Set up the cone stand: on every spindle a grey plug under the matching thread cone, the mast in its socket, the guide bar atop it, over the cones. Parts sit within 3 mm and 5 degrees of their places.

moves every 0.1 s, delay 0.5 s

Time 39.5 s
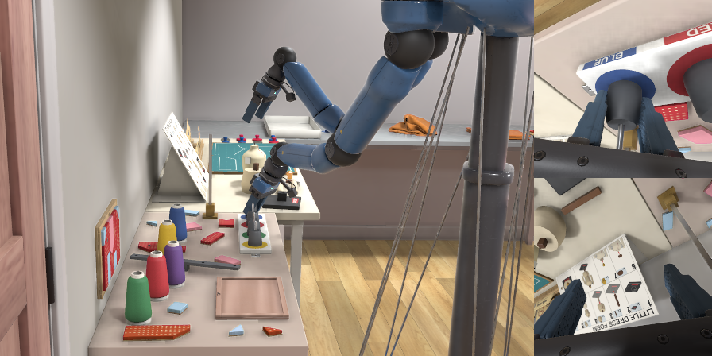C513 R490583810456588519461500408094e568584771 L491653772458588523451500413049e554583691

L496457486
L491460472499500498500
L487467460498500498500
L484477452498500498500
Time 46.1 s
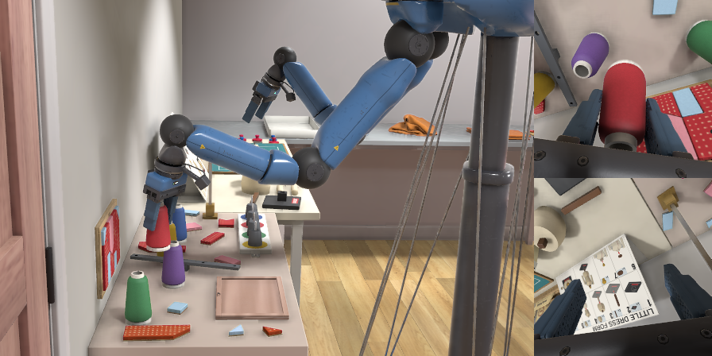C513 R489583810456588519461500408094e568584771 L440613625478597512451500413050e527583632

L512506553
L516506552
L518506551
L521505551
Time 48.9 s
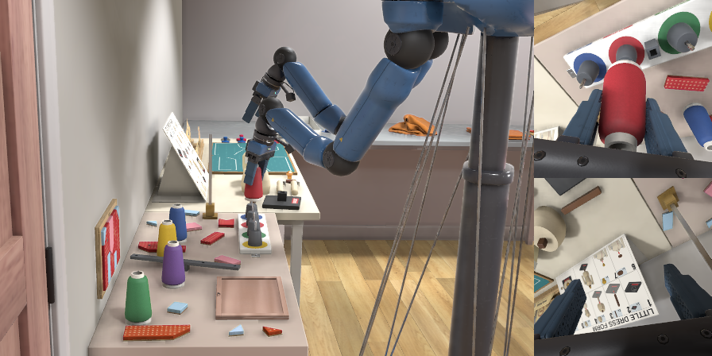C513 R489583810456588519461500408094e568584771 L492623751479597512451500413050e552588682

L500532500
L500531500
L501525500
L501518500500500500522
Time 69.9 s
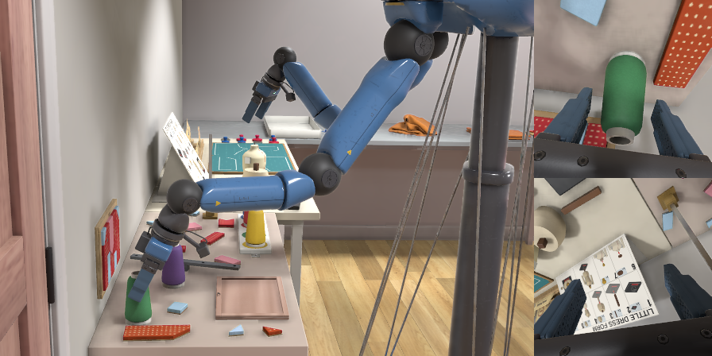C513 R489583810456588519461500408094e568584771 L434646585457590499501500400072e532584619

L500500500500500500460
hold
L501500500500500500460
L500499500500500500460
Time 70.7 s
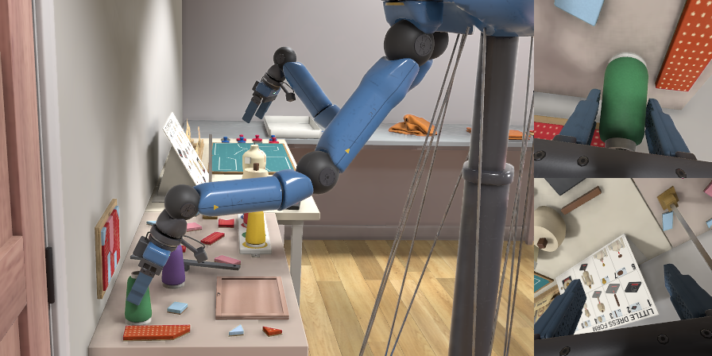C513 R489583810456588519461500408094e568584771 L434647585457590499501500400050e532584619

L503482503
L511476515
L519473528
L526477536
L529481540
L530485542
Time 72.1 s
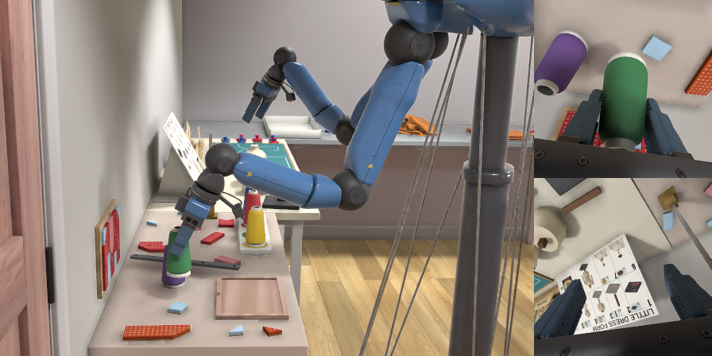C513 R489583810456588519461500408094e568584771 L455628616456590499501499400050e557599636

L522488547
L521488547
L519488548
L518488549
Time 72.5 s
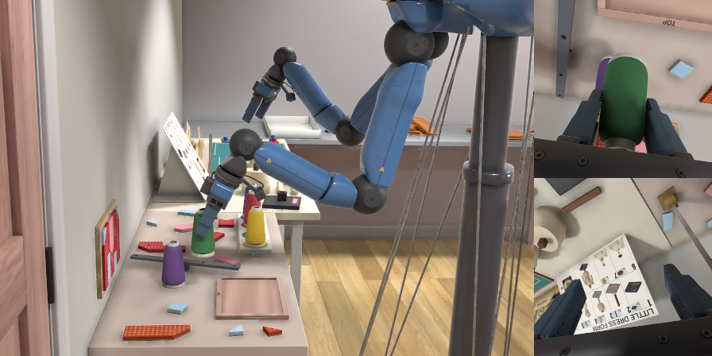C513 R490583810456588519461500408094e568584771 L467623636456590499501499400050e567602642

L517488549
L515487550
L513488550
L511489551
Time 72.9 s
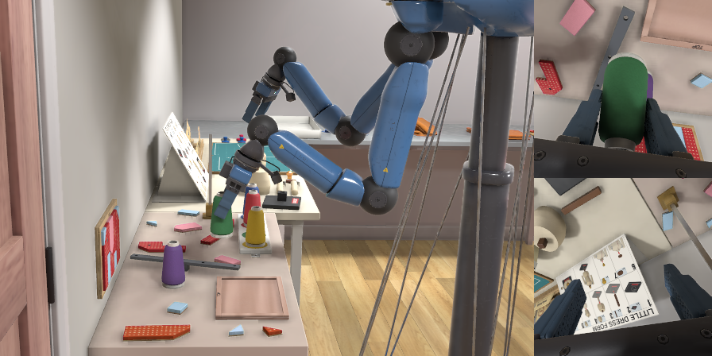C513 R490583810456588519461500408094e568584771 L476618656456590499501499400050e571602645

L511490551
L512492551
L512496551
L512502551
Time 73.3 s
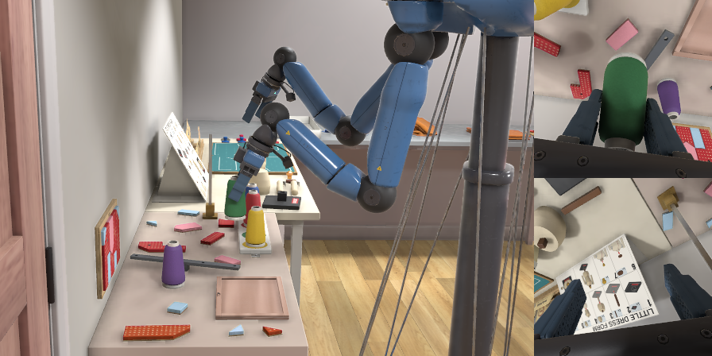C513 R490583810456588519461500408094e568584771 L483612678456590499501499400050e568602650

L512509549
L512519543
L510527535
L507526522
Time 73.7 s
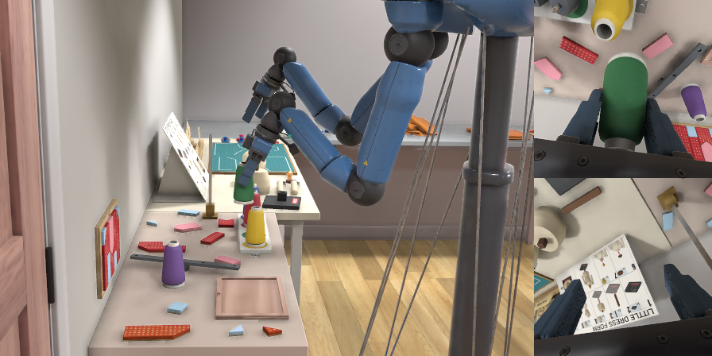C513 R489583810456588519461500408094e568584771 L487609701456590499501499400050e563599659

L504521511
L502512503
hold
hold
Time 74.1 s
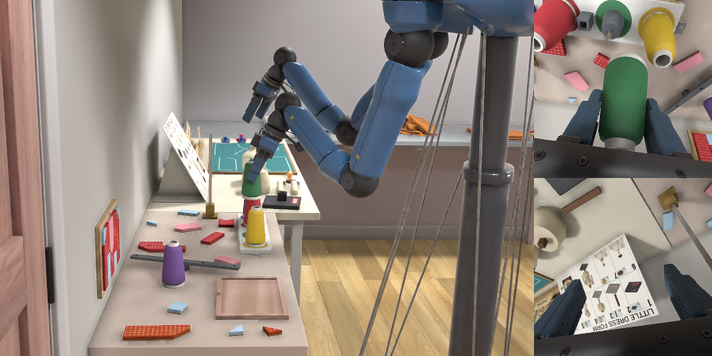C513 R490583810456588519461500408094e568584771 L491613719457590499501499400050e563598666

hold
L499505500
L499513500
L500522500
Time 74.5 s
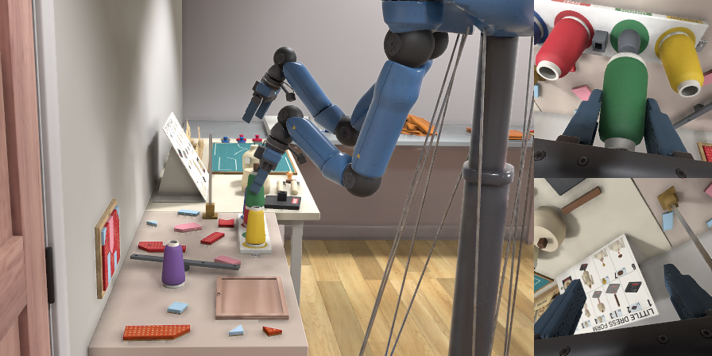C513 R489583810456588519461500408094e568584771 L493622726457590499501500400050e564598667

L500528500
L501531499
L501530499
L500525500
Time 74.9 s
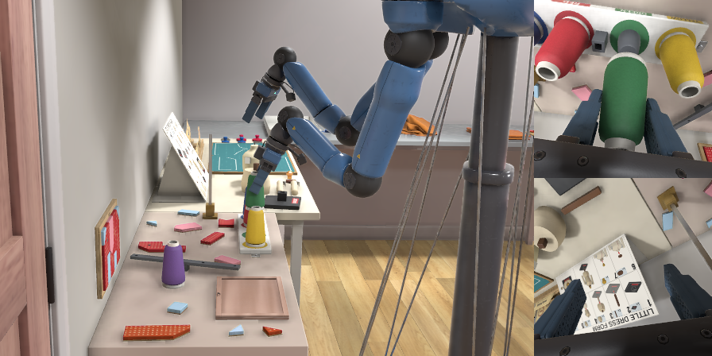C513 R490583810456588519461500408094e568584771 L493623726457590499501500400050e564598666

L500518500501500500522
L501509500
L501503500
hold
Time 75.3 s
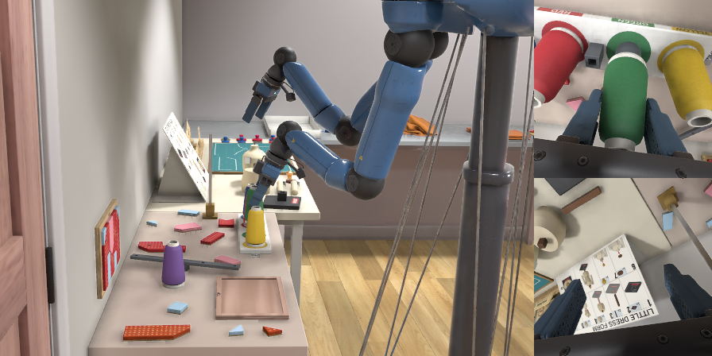C513 R489583810456588519461500408094e568584771 L493635725457590499501499400050e566599664

hold
hold
R499500499 L500498500
R495501495500498498500 L500491500
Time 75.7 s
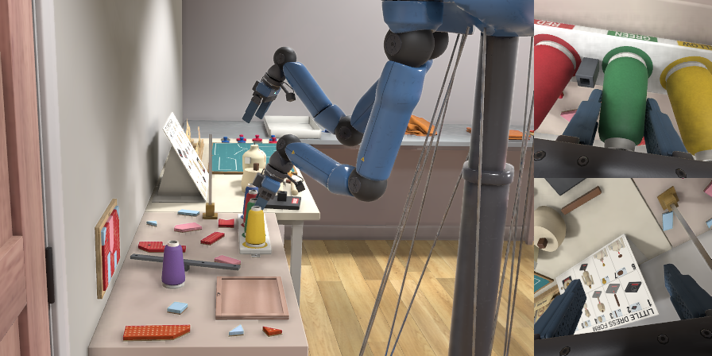C513 R490583810456588519461500408094e568584771 L493643726456590500501500400058e567599663

R489502490499495496460 L500482499
R480504483498492493460 L498470499
R473505477498489491460 L494462497
R469506474498488490500 L483466489
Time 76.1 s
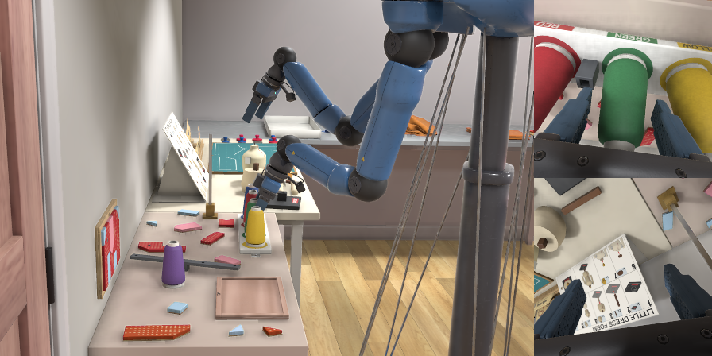C513 R489583810456588519461500408094e568584771 L493643726457590500501500400072e567600663

R468506473498487490500 L471477481
R469506473498487490465 L464492475
R469506473498488490500 L461504471
R470505474498488490500 L465510467
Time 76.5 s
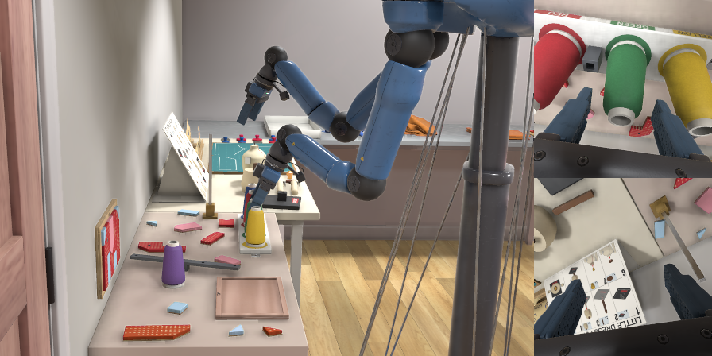C513 R481585803463592512472501404094e561579770 L492631725456590500501501400072e565599664

R472505476498488490500 L470511463
R479504481499491493500 L475511460
R486502487499494496500 L478511458
R494500494499497498500 L482510457
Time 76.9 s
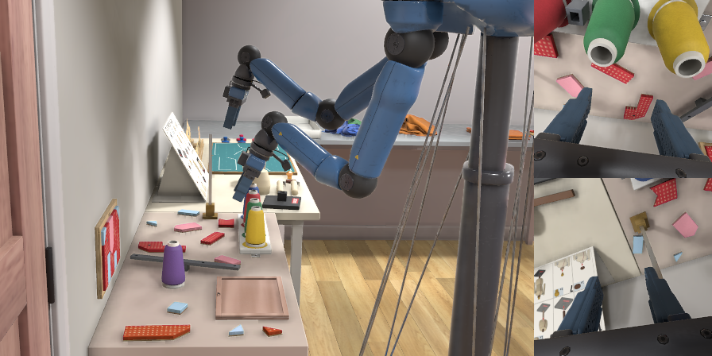C513 R469587792475597505489502401046e552571767 L480626716457590500501500400072e561598664

R499499499 L485509459
L489507469
L494505480
L497502490
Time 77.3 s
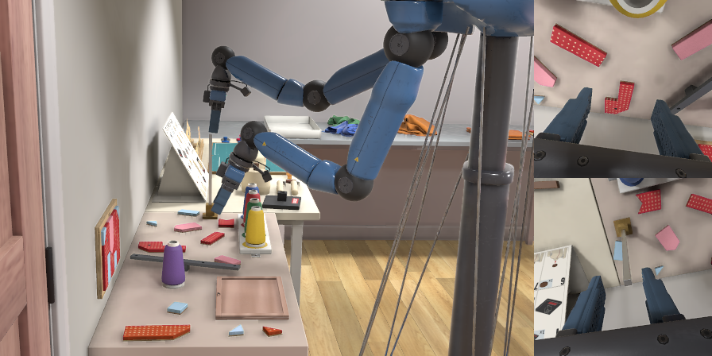C513 R459590783488599500504500400045e540557764 L467631699457590500501501400072e558598659

hold
hold
hold
R500506500
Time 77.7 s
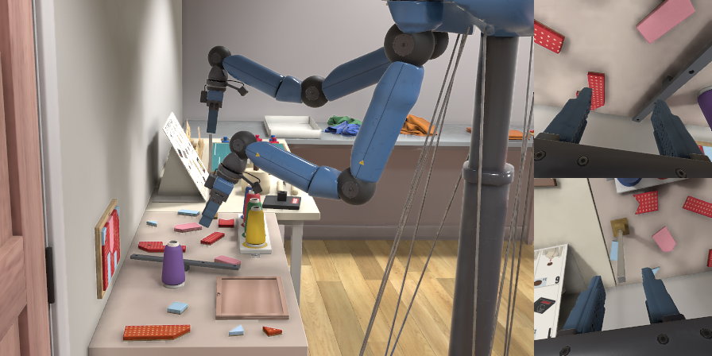C513 R458589782489599499506500400045e538554764 L461635683457590500501501400072e559599652

R500515500
R499525501
R498530501
R498526500
R498518500
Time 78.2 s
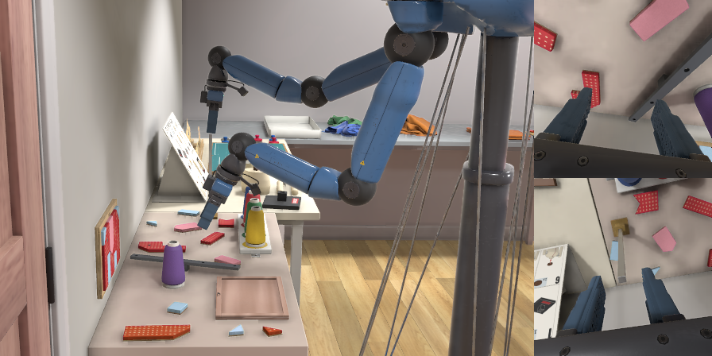C513 R458590782489599499506500400045e539554764 L461635682457590500501500400072e559599652

R499509500
hold
L501500500
R500499500501500500460
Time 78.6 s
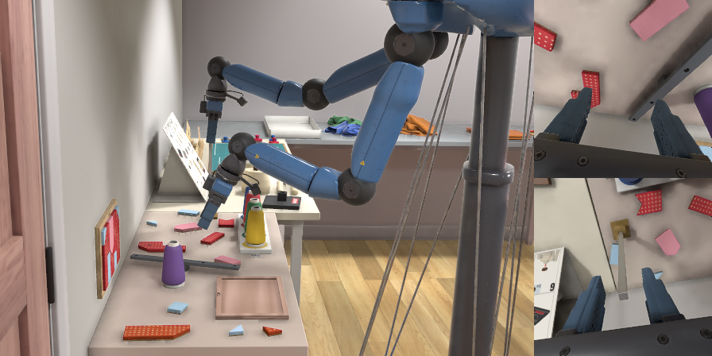C513 R457599782489599499506500400045e540556764 L461635682457590500501500400072e559599652

R500499500501500500460
R500499499500500500460
hold
R500500500500500500463
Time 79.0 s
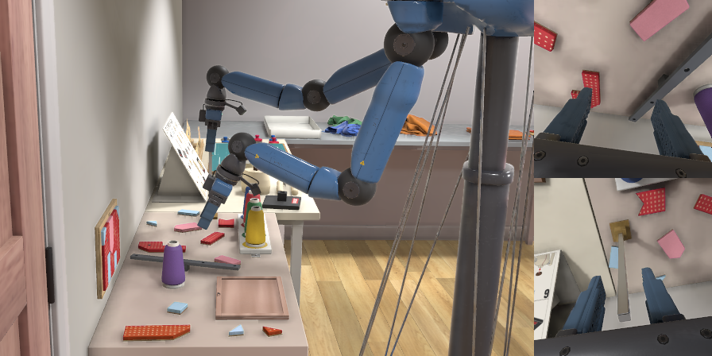C513 R456604782489599499506500400045e540556764 L461635682457590500501500400072e559599652

hold
hold
hold
R501498500
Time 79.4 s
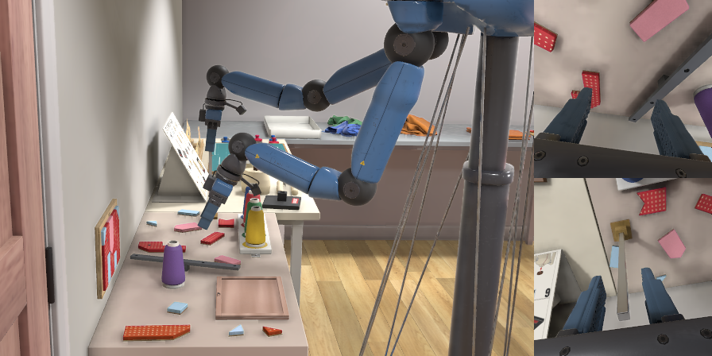C513 R456604782489599500506500400030e540556763 L461635682457590500501500400072e559599652

R501491500
R500482499
R499468496
R500460489500499500500
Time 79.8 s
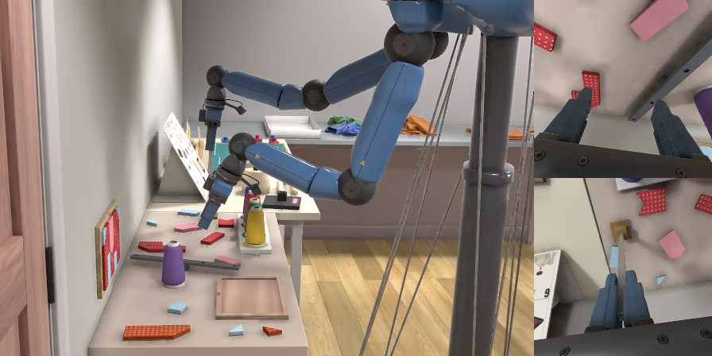C513 R456604782489599500506500400010e540556763 L461635682457590500501500400072e559599652

R499465474499497500500
R498474459500496500500
R498482451500496500500
R498487449500497500500
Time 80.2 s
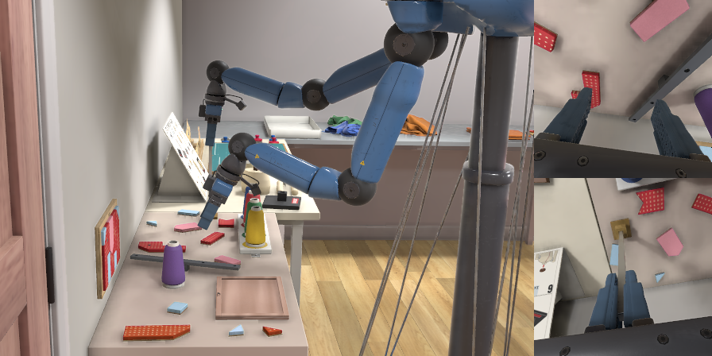C513 R456597782489599500506501400010e539555763 L461635682457590500501500400072e559599652

R498489450500497500500
R498489450500496500500
R498490450500496500500
R498490449499497500500
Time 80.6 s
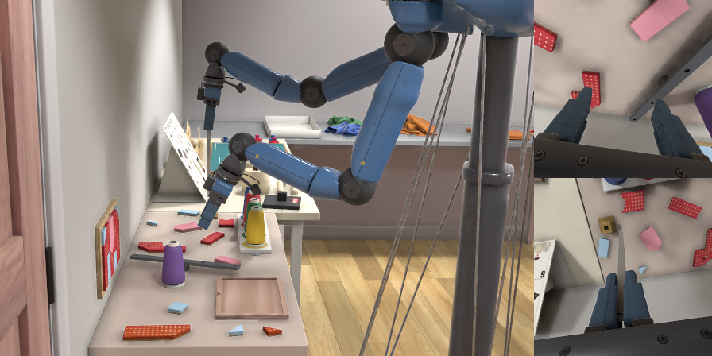C513 R456584766489599499511500401010e537553756 L461635682457590500501500400072e559599652

R497490449499497500500
R497490449500496500500
R498490451500496500500
R498491454500497500500
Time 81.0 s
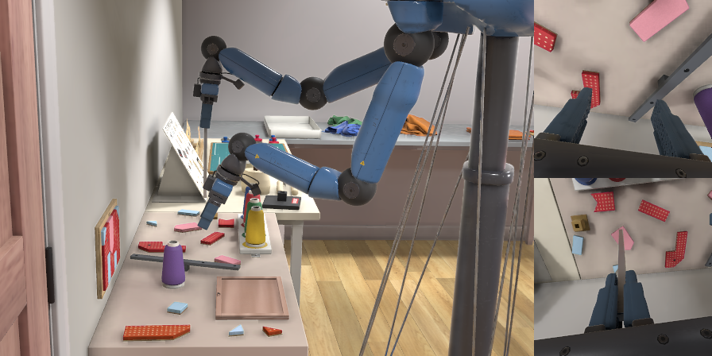C513 R455580744489599499516501401010e535552744 L461635682457590500501500400072e559599652

R499493465500498500500
R499495477
R500497489499499500500
hold
